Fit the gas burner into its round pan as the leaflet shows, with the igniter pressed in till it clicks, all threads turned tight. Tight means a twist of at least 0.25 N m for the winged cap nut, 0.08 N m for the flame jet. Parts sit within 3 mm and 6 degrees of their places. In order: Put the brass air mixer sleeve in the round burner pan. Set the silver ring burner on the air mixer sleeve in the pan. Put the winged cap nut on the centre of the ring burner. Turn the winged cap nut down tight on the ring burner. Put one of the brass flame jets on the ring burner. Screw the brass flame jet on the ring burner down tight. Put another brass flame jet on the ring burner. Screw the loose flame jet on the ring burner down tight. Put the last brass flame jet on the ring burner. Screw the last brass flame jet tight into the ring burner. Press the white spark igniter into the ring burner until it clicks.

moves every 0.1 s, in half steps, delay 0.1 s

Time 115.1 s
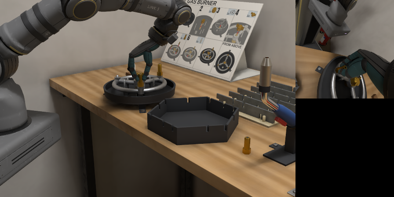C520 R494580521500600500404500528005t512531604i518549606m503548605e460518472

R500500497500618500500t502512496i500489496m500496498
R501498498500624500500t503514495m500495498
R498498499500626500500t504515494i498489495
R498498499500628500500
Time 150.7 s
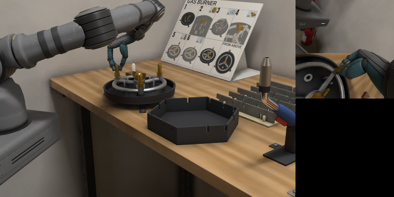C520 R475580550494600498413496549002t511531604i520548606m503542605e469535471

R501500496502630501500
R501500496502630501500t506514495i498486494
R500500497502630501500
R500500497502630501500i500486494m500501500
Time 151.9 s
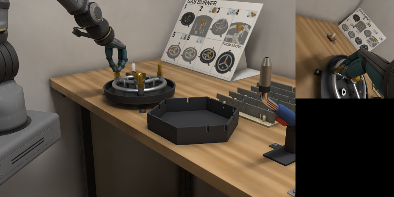C520 R474580549500600507577495564002t514531604i516550606m503541604e416490477

R498500499500560500500
R498500499500560497500t502513495
R498500499498574499500
R500500500498596499500
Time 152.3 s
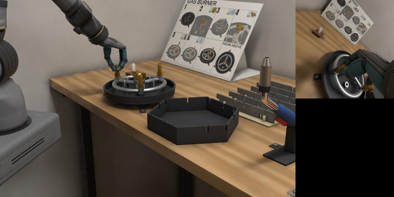C520 R474580549503600507597495525002t514532604i516551606m503541604e416491479

R499500502498616499500
R499500502498626499500e611548561
R499500502498630499500
R499500502497630500500
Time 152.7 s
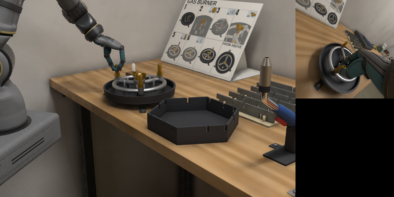C520 R474580550507600504592495461003t513531604i516550606m503541604e433497488

R497502500497620500500t501514495i501483493m500501501
R497502500497602500500e545560567
R497500500497576500500t501507498i499492497
R500500500498548499500t501500500i496501500m500499499
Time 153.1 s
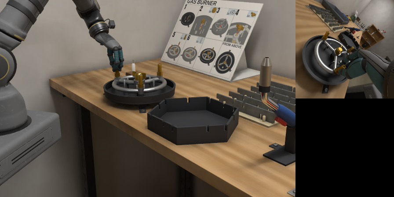C520 R473580550507600498550495414002t512531604i520549606m503542605e442508500

R500500500500524500500t502499500i496502500m500500499
Rt501498500i498502500m500502499
Rt501498500i499502500m500503500
Rt501497500i499502500m500504501
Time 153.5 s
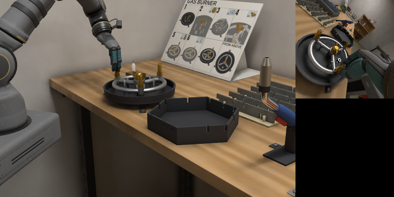C520 R473580550507600497540495409008t513528604i516553606m503544604e443509502

Rt500496500i500503500m500509501
Rt500497500i501501499m500509500
Rt499499500m500507500
R501500498500486500500
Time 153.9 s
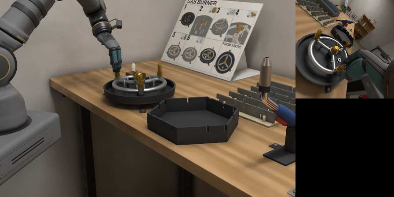C520 R473580550507600497541495409016t513525604i517554605m503553605e443509502

R501500498500464500500i501500500m500501501
R500498497500432500500
R500498497502402501500e465448439
R501498496500384503500
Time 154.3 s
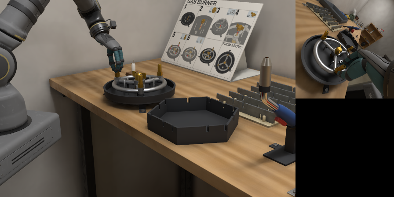C520 R474580550507600500569495428017t512525604i518554605m503554605e439504496

R504498495500376503500
R503498497499374502500
R503500497497374503500
R501500498496380502500
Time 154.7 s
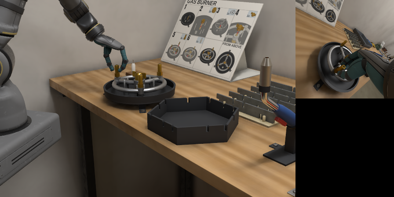C520 R474580549504600504600496494016t512525604i518554605m503553605e426494482

R503500500497388503500
R502500501499396502500e453486475
R503500503500404500500i500499500
R505498504500410500500
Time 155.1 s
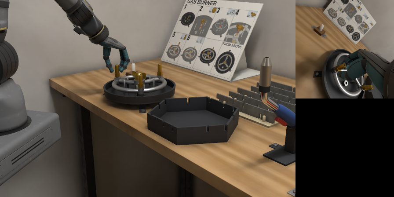C520 R474581549500600502583499555017t512525604i518555606m503553605e417490477

R507496504500410500500
R507494504501398498500i500497500e644560381
R507494501501384498500e664600372
R504496501500376497500i500499500
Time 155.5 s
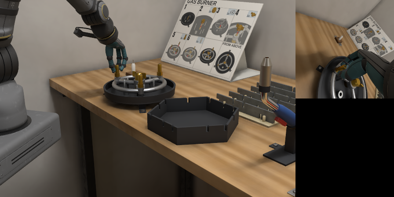C520 R474580549499600502529499596016t512525604i518553606m503553605e437499460

R502500501498372499500i500501500
R502502501497372497500
R502504501498372499500
R500504503500372497500
